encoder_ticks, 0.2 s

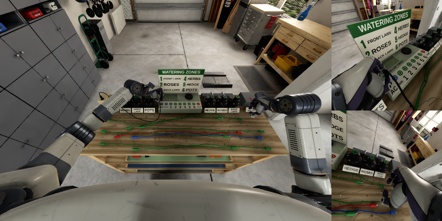R joints 0 42 20 118 37 -88 27, 473 -448 1048, 4 10 -99, 93 -38 -1, 10, tips 17 29 107, 18 65 108, 6 44 74, -10 40 66, -21 39 59. L joints 46 24 -50 80 64 -52 20, 627 26 979, -17 -47 -87, -92 38 -3, 2, tips 18 -35 107, 18 -59 108, 7 -45 63, -10 -43 56, -22 -42 51. Torso joints 820. Base. Head 0 53. Camera 124 0 1523, 60 0 -80, 0 -100 0
2050,2531,2273,3393,2472,1044,2361,10,17,29,107,18,65,108,6,44,74,-10,40,66,-21,39,59,2571,2327,1485,2953,2776,1453,2279,2,18,-35,107,18,-59,108,7,-45,63,-10,-43,56,-22,-42,51,820,0,0,2048,2047,2651

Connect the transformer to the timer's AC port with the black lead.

2050,2531,2274,3393,2472,1044,2360,11,17,29,107,18,66,109,6,44,75,-10,40,66,-21,39,59,2570,2324,1484,2945,2778,1455,2271,1,22,-63,85,25,-31,85,7,-45,63,-10,-44,56,-22,-42,51,820,0,0,2048,2048,2651
